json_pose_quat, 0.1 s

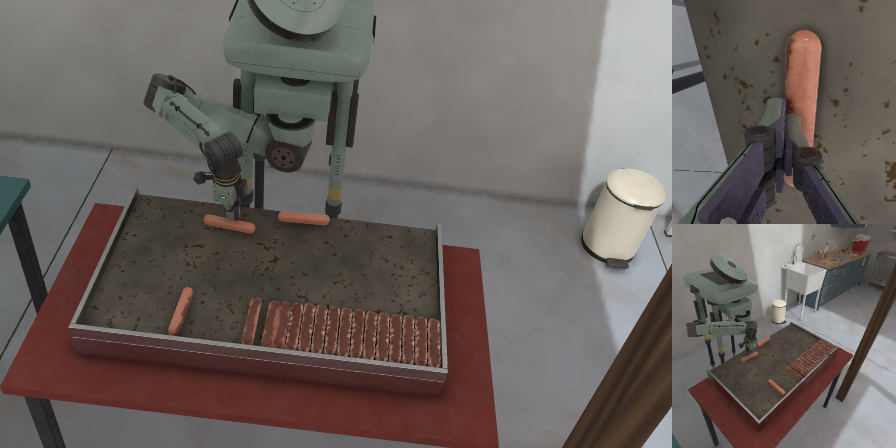R 445 -122 41, -18 2 -98, 98 -11 -18, 0. Base. Camera 1789 153 1284, -74 0 -68, -8 99 9
{"arm": {"position": [0.445, -0.122, 0.041], "rotation": [0.068, -0.742, -0.664, 0.059], "gripper": 0.000}, "base": [0.000, 0.000, 0.000]}

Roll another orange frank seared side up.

{"arm": {"position": [0.458, -0.123, 0.039], "rotation": [0.069, -0.742, -0.664, 0.059]}}
